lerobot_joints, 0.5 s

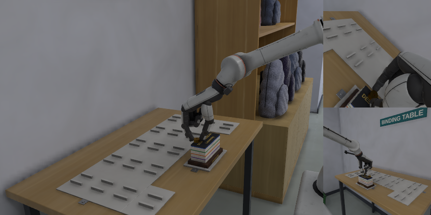R joints -2 -12 127 3 33 -26, 540 64 100, 0 1 -100, 98 19 0, 6, tips 16 48 176, 23 86 178, 9 63 100, -14 58 89, -30 57 80. Torso joints 376. Base. Camera 137 1026 542, 47 -83 -30, -88 -48 -5
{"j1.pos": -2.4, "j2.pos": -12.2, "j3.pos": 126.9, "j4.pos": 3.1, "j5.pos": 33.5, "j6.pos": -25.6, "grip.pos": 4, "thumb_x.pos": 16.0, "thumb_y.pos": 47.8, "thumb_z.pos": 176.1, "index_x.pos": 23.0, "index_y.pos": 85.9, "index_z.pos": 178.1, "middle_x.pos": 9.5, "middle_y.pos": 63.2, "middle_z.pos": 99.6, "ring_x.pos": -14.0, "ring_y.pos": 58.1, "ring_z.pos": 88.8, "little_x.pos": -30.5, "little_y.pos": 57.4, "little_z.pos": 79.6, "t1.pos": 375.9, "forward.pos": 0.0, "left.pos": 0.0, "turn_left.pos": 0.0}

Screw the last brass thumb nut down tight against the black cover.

{"j1.pos": -2.5, "j2.pos": -12.3, "j3.pos": 127.0, "j4.pos": 2.8, "j5.pos": 33.3, "j6.pos": -25.0, "grip.pos": 10, "thumb_x.pos": 22.9, "thumb_y.pos": 41.6, "thumb_z.pos": 175.9, "index_x.pos": 21.6, "index_y.pos": 91.2, "index_z.pos": 178.0, "middle_x.pos": 9.4, "middle_y.pos": 63.1, "middle_z.pos": 99.2, "ring_x.pos": -14.1, "ring_y.pos": 58.0, "ring_z.pos": 88.1, "little_x.pos": -30.3, "little_y.pos": 57.5, "little_z.pos": 79.2, "t1.pos": 375.9, "forward.pos": 0.0, "left.pos": 0.1, "turn_left.pos": 0.0}
